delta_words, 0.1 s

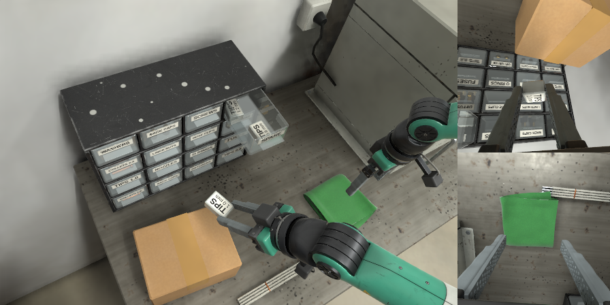R 397 671 358, 0 100 0, -87 0 -49, 80. L 73 620 248, -55 69 47, -65 1 -76, 33. Base. Camera 1692, 9 84 53, 99 -11 0

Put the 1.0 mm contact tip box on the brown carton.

R tipaway 0 L left 8 down 56 near 46 tipnear 2 ccw 8 tipright 1 close 6 B500500500
